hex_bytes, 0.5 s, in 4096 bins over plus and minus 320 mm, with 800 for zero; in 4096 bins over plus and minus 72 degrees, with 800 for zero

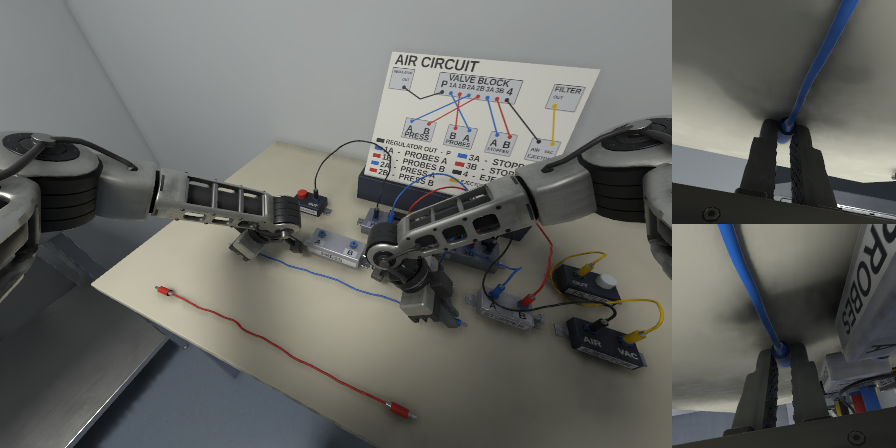R 218 459 208, 66 71 -25, 36 0 93, 12. L -233 459 386, -66 71 25, -35 0 -93, 12. Base. Head 0 45. Camera 475, 0 71 71, 100 0 0

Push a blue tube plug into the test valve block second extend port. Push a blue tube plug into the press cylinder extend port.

6BB81C60C832937842FFF7897F56AB7C994F7ADFFF800800800800800
